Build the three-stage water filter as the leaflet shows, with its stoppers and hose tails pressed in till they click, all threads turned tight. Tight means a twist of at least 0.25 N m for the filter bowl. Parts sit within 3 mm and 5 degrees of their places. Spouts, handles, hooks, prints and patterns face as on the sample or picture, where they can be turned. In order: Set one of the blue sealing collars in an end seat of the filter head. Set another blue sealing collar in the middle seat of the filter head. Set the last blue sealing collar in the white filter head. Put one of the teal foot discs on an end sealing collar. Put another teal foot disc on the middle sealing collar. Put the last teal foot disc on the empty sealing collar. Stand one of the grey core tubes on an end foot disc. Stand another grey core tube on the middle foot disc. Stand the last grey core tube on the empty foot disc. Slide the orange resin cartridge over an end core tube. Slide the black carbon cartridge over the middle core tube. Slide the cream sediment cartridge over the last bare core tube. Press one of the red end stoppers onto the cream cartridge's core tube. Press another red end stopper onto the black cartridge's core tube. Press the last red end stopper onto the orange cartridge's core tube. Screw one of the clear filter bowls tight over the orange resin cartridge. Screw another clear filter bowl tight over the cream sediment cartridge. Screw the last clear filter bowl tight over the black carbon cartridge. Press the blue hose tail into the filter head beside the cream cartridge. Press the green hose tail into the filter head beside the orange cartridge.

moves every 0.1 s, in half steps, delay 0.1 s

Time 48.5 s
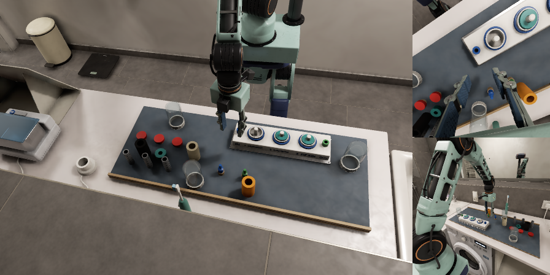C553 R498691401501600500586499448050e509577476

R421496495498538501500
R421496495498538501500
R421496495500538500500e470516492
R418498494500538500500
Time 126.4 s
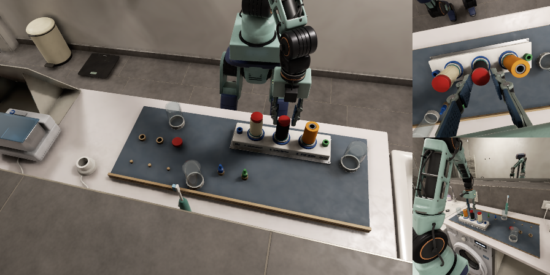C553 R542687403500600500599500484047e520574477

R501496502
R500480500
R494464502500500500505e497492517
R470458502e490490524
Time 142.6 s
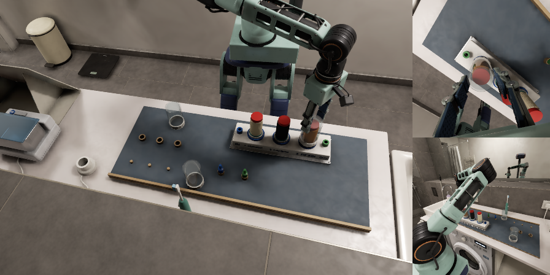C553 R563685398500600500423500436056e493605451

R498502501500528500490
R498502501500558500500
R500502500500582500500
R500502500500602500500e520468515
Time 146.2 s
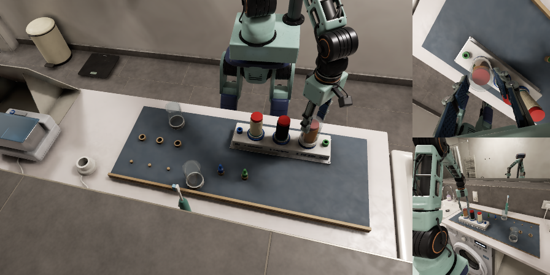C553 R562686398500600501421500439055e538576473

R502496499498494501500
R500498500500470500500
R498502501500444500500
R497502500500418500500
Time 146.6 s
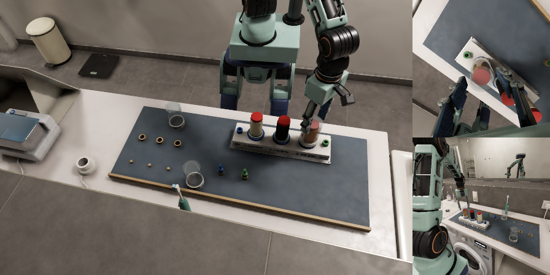C553 R562685398500600500431500428067e537576473

R500500500500398500500e477504494
R500500500500392500500
R500500500498392501500
R501500502498392501500
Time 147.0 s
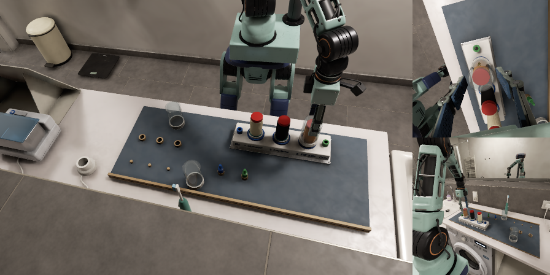C553 R562685398500600500499500400066e533576472

R498500501501392502500
R498502501501390502500e474506487
R500502500500392500500
R500500500500392500500
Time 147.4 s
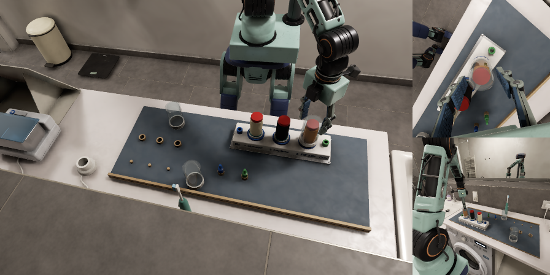C553 R562685398500600500574500432066e527577470

R500500500501392502500
R500500500501392502500
R500500500500392500500e470510489
R500500500500390500500
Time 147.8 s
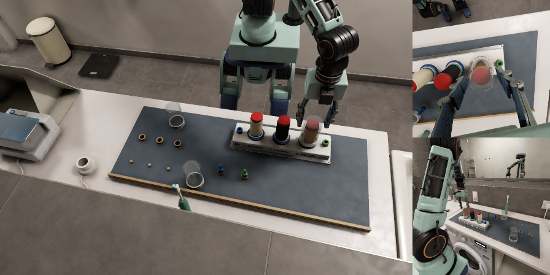C553 R562685398500600500600500508066e522579467

R498500501500392500500
R500500500500392500500
R500502500500392500500e467518484
R500502500500392500500
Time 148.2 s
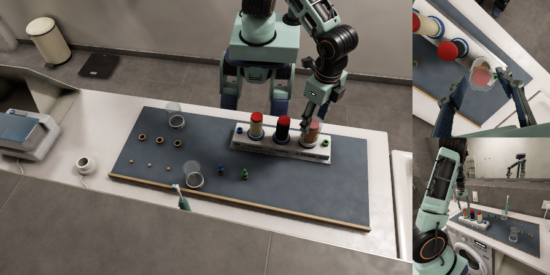C553 R562685398500600500569500572067e518581466

R500500500501392502500
R500500500501392502500
R500500500500392500500e463524482
R500500500500392500500
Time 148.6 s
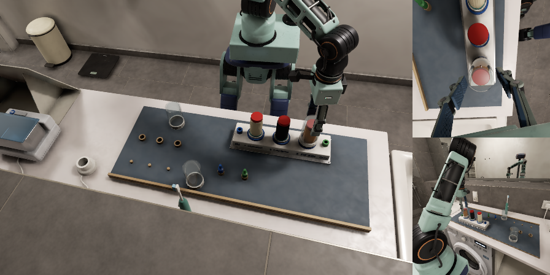C553 R562685398500600500493500600066e511585462

R498502501500392500500
R500502500500392500500
R500500500500392500500e466536480
R500500500500392500500
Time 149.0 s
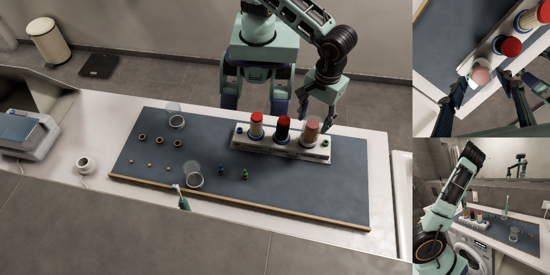C553 R562685398500600500422500563066e503591458

R500502500500394500500
R500502500500392500500
R500500500500392500500e473538480
R500500500500410500500
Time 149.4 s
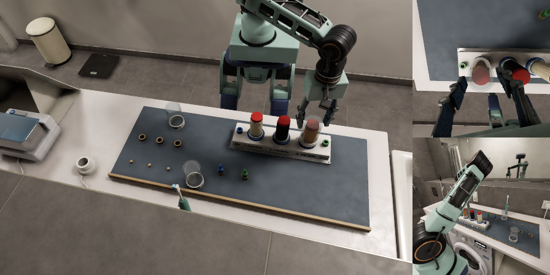C553 R562685398500600500401500486067e497599454

R500502500500436500480
R501502502500464500500
hold
hold
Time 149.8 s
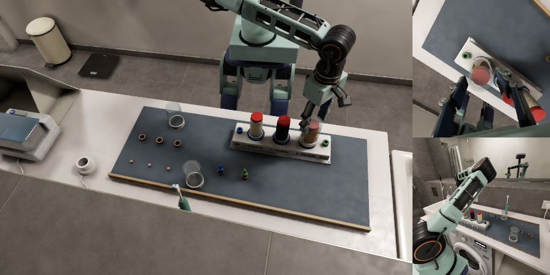C553 R562685398500600500422500438056e493604451

R500500500500504500500
R500500500500526500500
R500500500500554500500
R500500500500580500500e515476511
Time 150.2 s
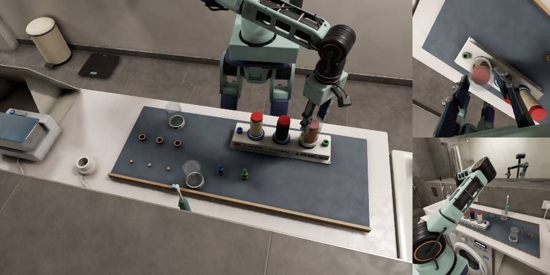C553 R563685398500600500414500449055e495602452

R499498498500596500500
R499498498500602500500
R499498498500604500500
R497498500500606500500e527468518
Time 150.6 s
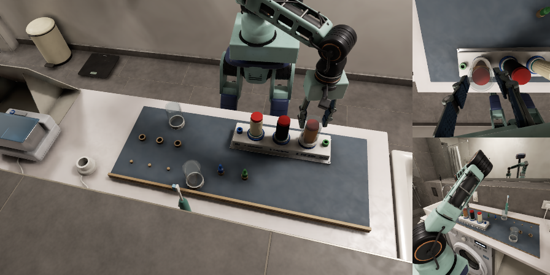C553 R563685398500600500402500519055e500595456

R497498500500606500500
R497498500500606500500
R497498500500606500500
R497498500500604500500
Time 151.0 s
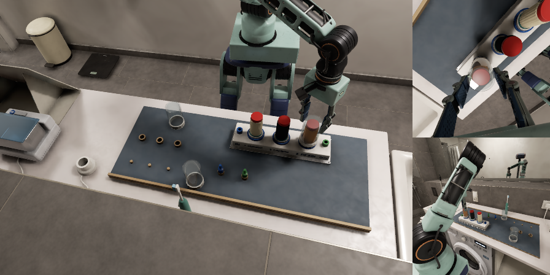C553 R563685398500600500445500584055e507588460

R497496500500604500500e530476518
R497496500498606501500
R497496500498606501500
R497496500500606500500
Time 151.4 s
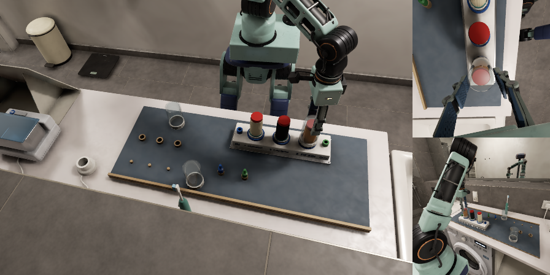C553 R563685398501600500521500598055e514583464

R498496501500606500500e529484514
R498496501500606500500
R498496501500604500500
R498496501500604500500
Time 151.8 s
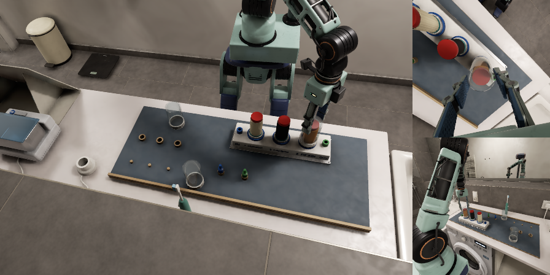C553 R563686398500600500580500560055e519580466

R498496501500606500500
R498494501502604499500e521492509
R498494501502602499500
R498494501500604500500
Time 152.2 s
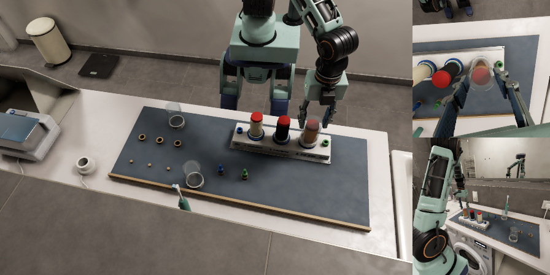C553 R562686398500600500597500476055e526578469

R501494502499606498500
R501494502499606498500
R501494502499604498500
R501494502499604498500e513496508
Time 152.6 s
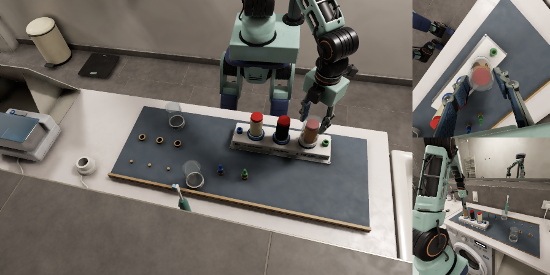C553 R562686398500600500551501414055e531577470

R500494500499606498500
R500494500499604498500
R502494499499604498500
R502494499499606498500
